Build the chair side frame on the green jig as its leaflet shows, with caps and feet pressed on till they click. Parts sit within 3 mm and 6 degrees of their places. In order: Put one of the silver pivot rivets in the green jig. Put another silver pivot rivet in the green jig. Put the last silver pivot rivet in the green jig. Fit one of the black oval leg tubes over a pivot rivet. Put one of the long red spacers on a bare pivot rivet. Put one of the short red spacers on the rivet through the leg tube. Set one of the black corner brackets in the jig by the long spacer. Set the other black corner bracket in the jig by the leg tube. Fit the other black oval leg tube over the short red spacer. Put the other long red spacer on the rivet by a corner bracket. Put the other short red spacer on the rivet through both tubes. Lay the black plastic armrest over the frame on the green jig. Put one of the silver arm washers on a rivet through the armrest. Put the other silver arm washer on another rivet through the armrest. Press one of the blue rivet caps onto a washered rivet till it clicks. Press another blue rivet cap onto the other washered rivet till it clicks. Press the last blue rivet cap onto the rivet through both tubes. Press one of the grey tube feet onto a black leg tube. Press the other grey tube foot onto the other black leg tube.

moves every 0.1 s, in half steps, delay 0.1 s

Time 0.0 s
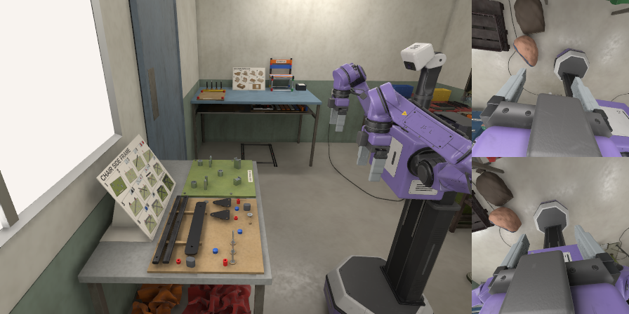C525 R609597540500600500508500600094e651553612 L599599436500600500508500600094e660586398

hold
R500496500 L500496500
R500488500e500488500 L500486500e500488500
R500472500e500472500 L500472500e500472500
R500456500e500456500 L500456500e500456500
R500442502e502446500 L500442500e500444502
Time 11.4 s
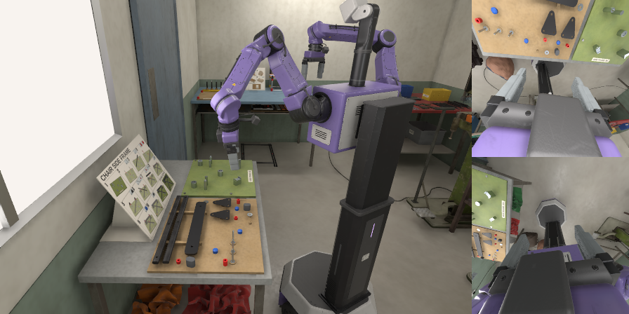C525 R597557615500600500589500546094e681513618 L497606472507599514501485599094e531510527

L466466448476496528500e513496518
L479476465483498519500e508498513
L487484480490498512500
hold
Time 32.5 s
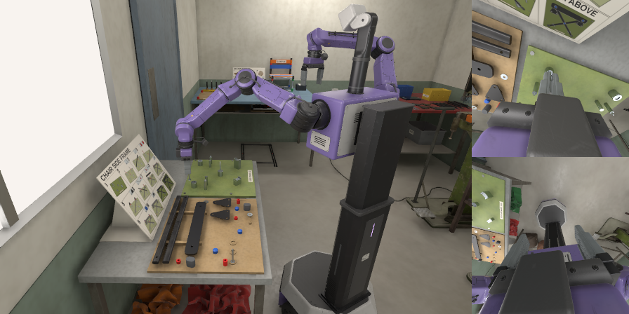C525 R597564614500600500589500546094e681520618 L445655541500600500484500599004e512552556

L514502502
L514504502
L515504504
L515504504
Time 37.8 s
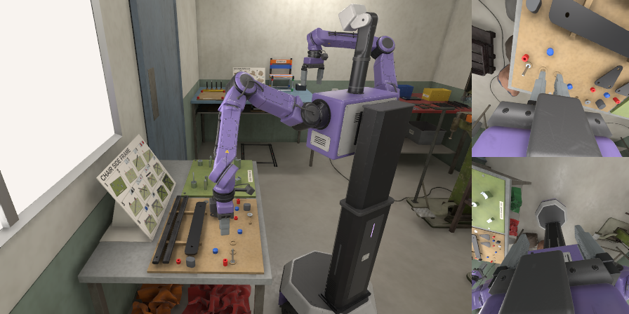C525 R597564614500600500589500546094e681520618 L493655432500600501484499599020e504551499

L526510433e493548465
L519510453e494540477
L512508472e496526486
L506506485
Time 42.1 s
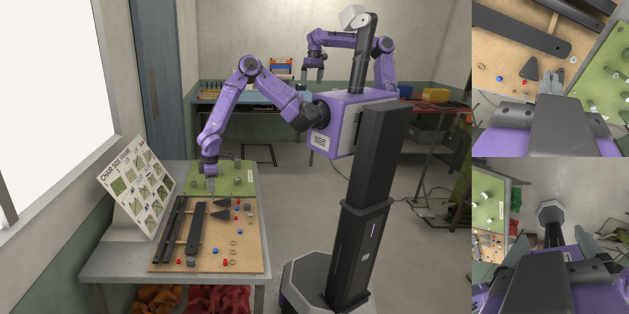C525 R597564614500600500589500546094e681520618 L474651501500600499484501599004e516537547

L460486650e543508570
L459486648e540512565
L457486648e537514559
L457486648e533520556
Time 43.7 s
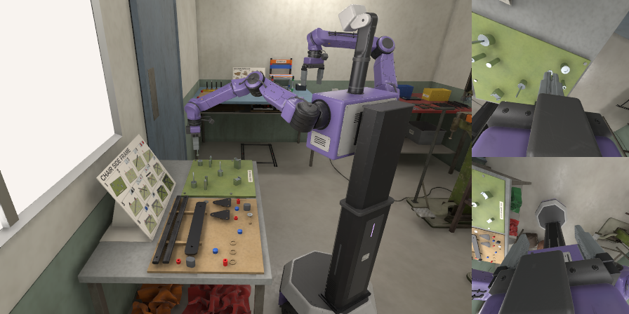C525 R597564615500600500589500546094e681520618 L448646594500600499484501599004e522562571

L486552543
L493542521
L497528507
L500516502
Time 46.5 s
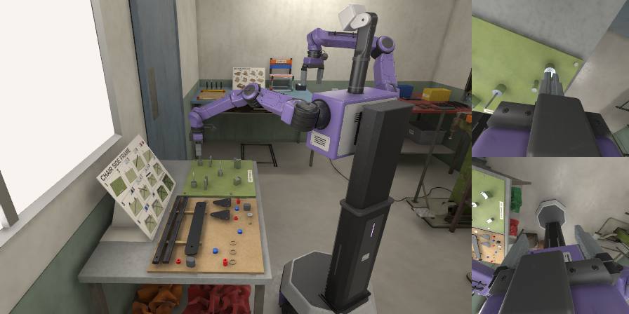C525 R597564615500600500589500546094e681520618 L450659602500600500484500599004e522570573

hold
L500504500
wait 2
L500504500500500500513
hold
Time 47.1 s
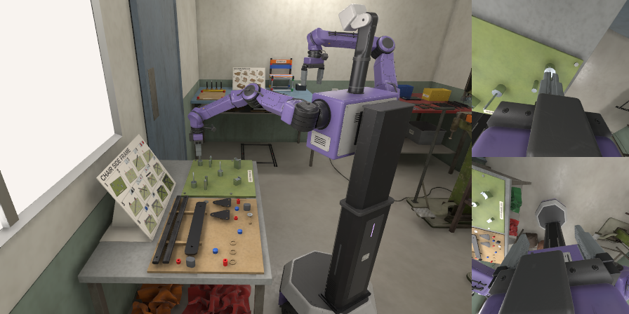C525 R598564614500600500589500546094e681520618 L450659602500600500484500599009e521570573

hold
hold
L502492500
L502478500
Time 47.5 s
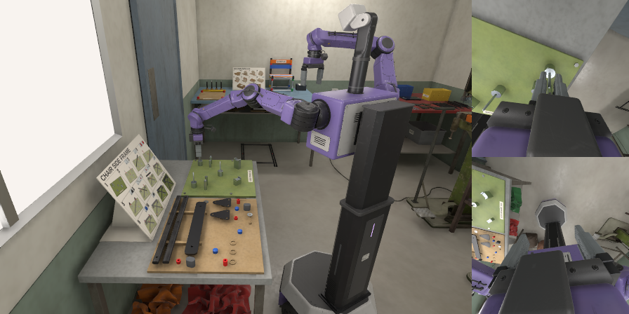C525 R597564615500600500589500546094e681520618 L450660602500600500484500599017e522570573

L500462488500506500500
L499452466500514500500
L498454436500526500511e510446497
L498468407500538500500e509444491
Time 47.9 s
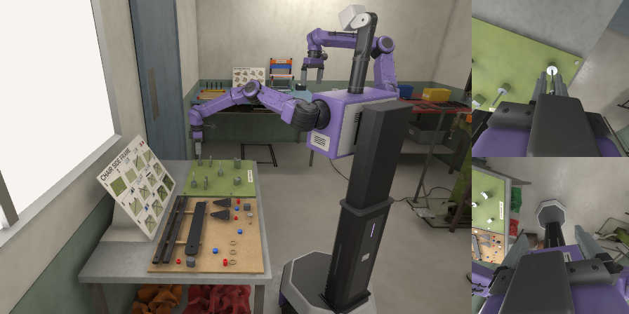C525 R597564615500600500589500546094e681520618 L450653598499600500490500599028e523564573

L497482387500546498500e502450484
L498492375500548498500
L497498371498550498500
L499500371498550500500
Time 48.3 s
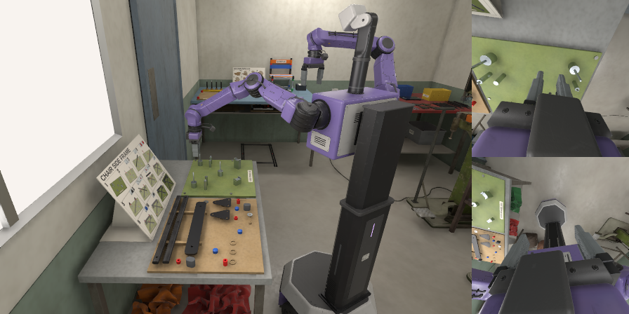C525 R597564614500600500589500546094e681520618 L449651580500600500515500599028e523556570

L499502371498550500500
L499502371500550500500e478468459
L497502371500550500500e473472455
L497502371500552500500e473476454
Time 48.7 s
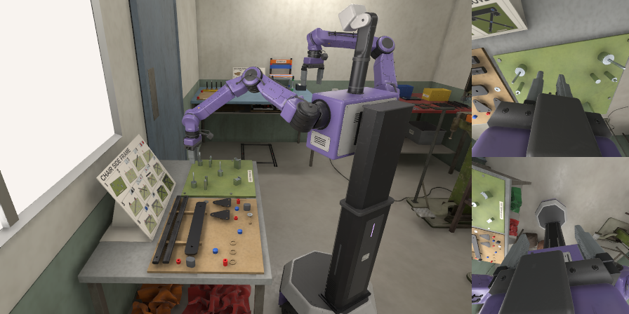C525 R597564615500600500589500546094e681520618 L449652559500600500541500591028e519550563

L497502373498552500500
L499502373498550500500
L499502371498550500500
L499500371500550500500
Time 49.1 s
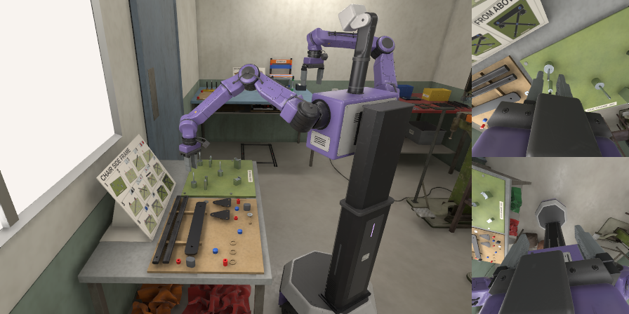C525 R597564615500600500589500546094e681520618 L449652539500600500565500576028e514547555

L499502371500550500500
L497502371500550500500e470492432
L497502371498550500500
L497502371498550500500
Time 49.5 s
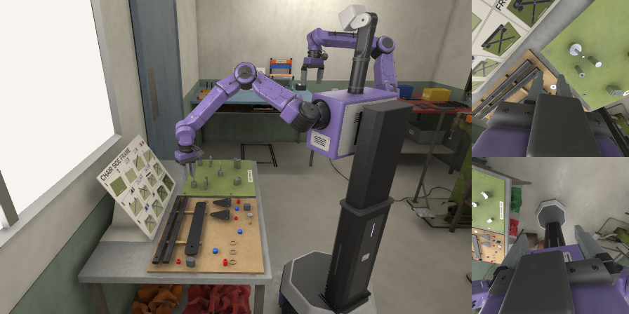C525 R597564614500600500589500546094e681520618 L448652519500600501583500556028e509545543

L499502373498550500500
L499506373500550500500
L499514375500550500500
L498528377500550500500
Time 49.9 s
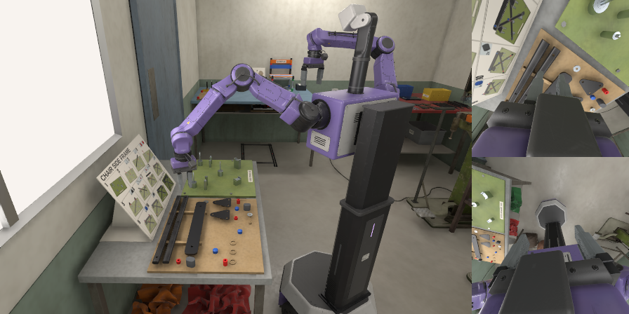C525 R597564615500600500589500546094e681520618 L448653499500600501595500531028e505545530

L498540391498548500500e475534427
L499554413498542500500e475544439
L500556443498534500500
L499550468498526502500
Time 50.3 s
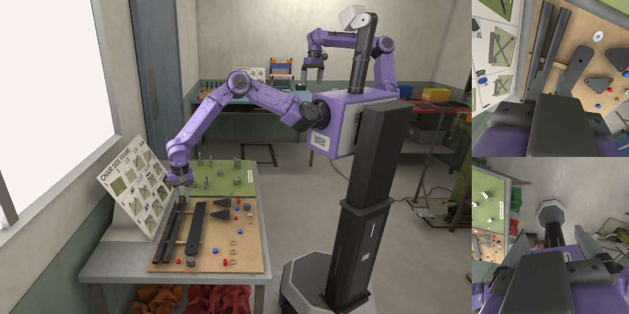C525 R597564614500600500589500546094e681520618 L448660484501600500600499507028e501551519

L500538486500518502500
L501524494
L500514498500506500500
hold
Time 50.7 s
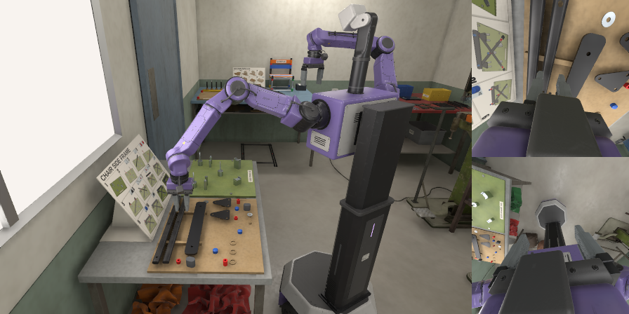C525 R597564614500600500589500546094e681520618 L448665482500600500600500499028e500554516

hold
hold
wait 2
L496506501
L490512501
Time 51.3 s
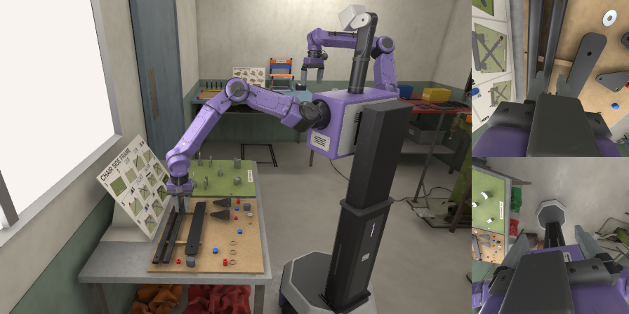C525 R597564614500600500589500546094e681520618 L447666482500600500600500499028e500555516

L488518502
L490520499
L496518501
hold
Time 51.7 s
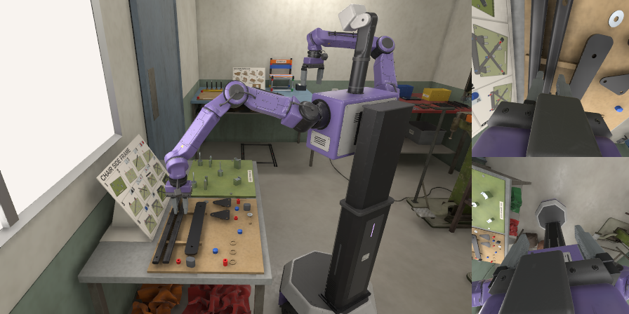C525 R597564614500600500589500546094e681520618 L446669482500600500600500499028e499557515

L506506499
L510502499
L512502500
L508500501
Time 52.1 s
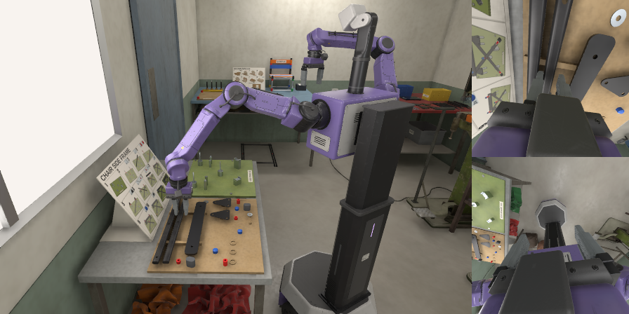C525 R597564614500600500589500546094e681520618 L447670482500600500600500499029e499557515

hold
L500500500
L498506500
L498510500
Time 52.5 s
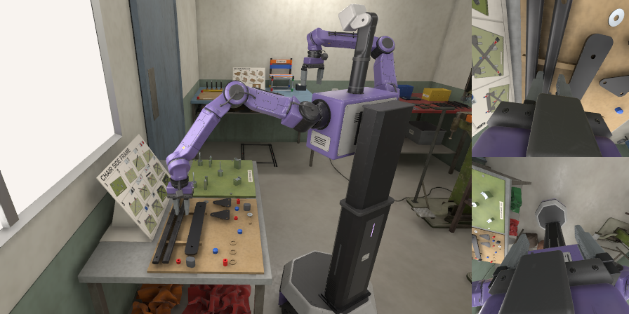C525 R597564614500600500589500546094e681520618 L447670482500600500600500499028e499557515

L498514500
L500514500500500500500
hold
hold
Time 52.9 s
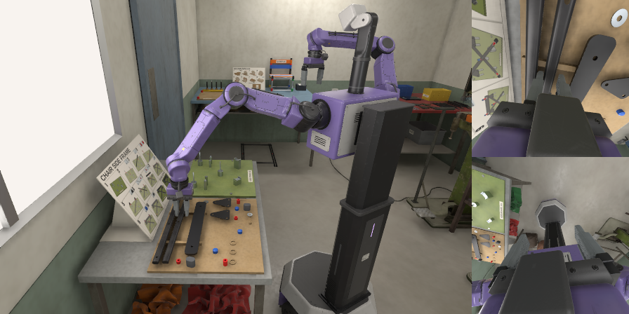C525 R597564614500600500589500546094e681520618 L447672482500600500600500499028e498559514

hold
L502498500500500500471
hold
L500500500
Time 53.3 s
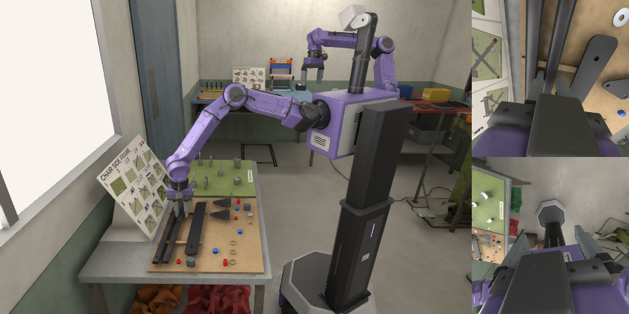C525 R597564615500600500589500546094e681520618 L447672482500600500600500498021e498559514

hold
L500498500
L500486500
L500468502500496502500
L502436512500490502500
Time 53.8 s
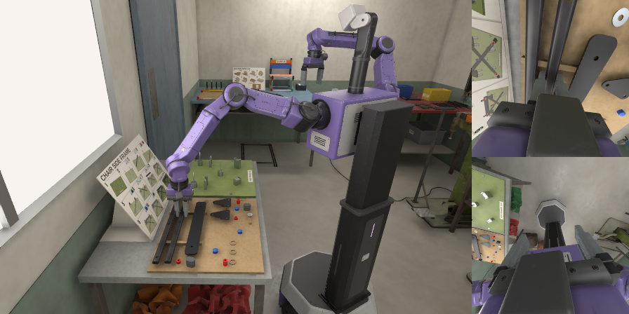C525 R597564614500600500589500546094e681520618 L447670482500600500600500499021e499557514

L508410527500482500500
L517400558500478500500e532428568
L523406588498474498500e539428585
L529432615498472498500e543438597
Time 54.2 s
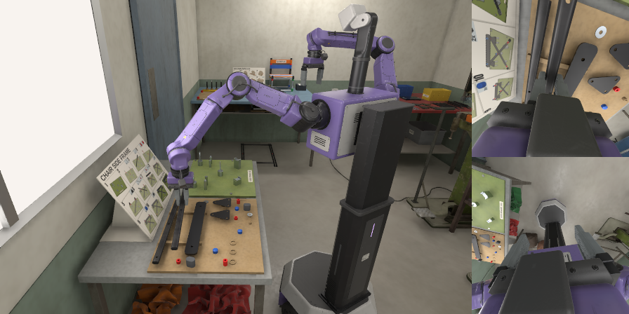C525 R597564614500600500589500546094e681520618 L448657489499600500600501510021e503547523

L534456632500470498500e545450598
L537478642500470498500
L538488644500470500500
L538492646500472500500
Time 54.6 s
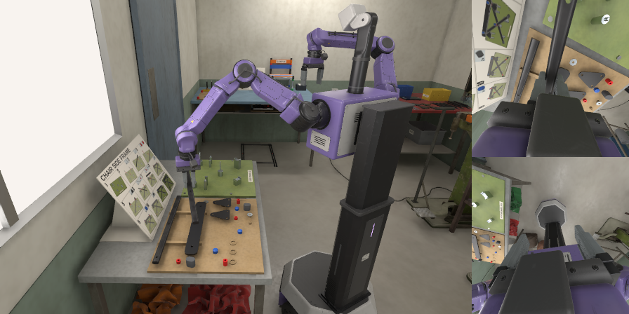C525 R597564614500600500589500546094e681520618 L453651510500600500596501526021e510540538

L540494648500472500500
L540494648500472498500e555492587
L540496646500470498500e557500586
L540496646500472498500e559504584
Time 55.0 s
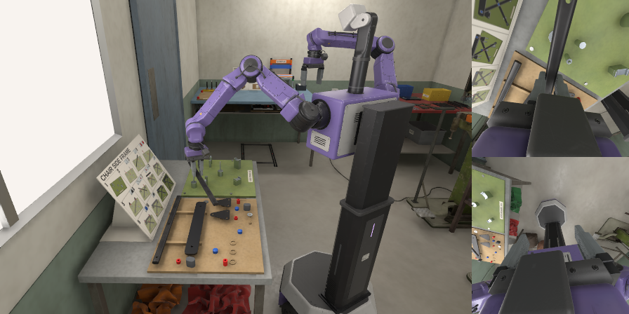C525 R597564614500600500589500546094e681520618 L459650533500600499591501541021e519538552

L538496646502472500500e560506578
L538496646502472500500
L538496644500472500500
L537496642500472500500
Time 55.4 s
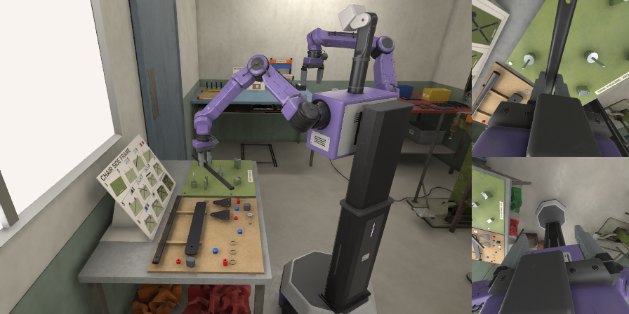C525 R597564614500600500589500546094e681520618 L465649555500600500583500556021e528539564

L536498636500474500500
L534500618500476498500
L527502597502480498500
L518504568500486498500e524518527
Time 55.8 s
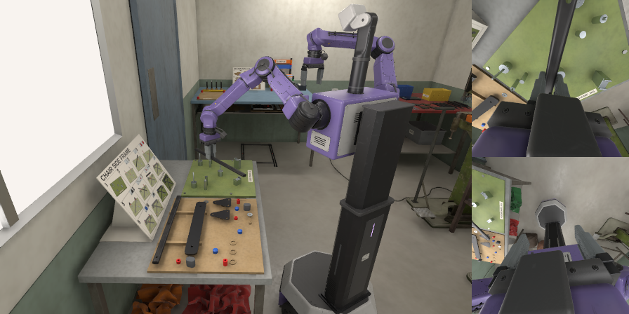C525 R597564615500600500589500546094e681520618 L470649575500600499574501567021e536542571

L513506547502490500500e515516520
L506506527
L504506514
hold
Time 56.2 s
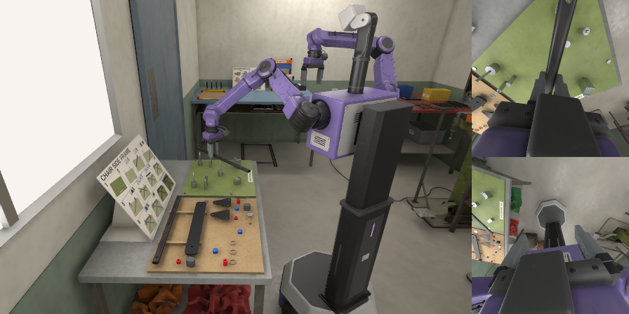C525 R597564615500600500589500546094e681520618 L472651581500600500571500570021e538544574

hold
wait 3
L502498500498500498500
hold
hold
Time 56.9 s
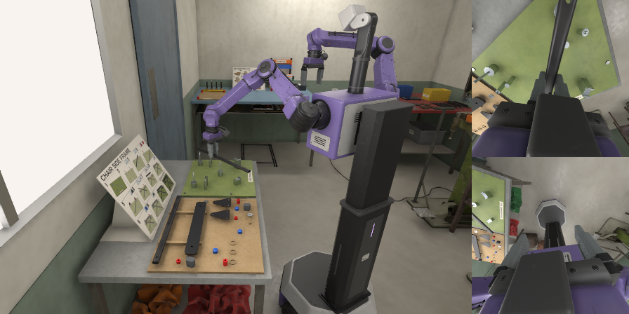C525 R597564615500600500589500546094e681520618 L472651582500600500571500570021e538544574

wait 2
L500502500
L500506500
L500510500
L500512500
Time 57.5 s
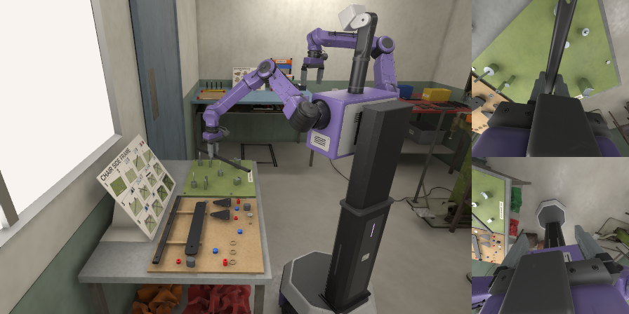C525 R597564615500600500589500546094e681520618 L472651582500600500571500570021e537545574

L500514500500498500500
L500514500
L500514500
L500514500
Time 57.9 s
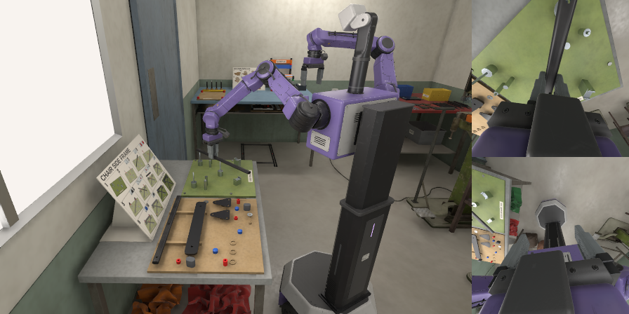C525 R597564615500600500589500546094e681520618 L472654582500600500571500570021e536546574

L502514500
L502514500
L502514500
L500514500
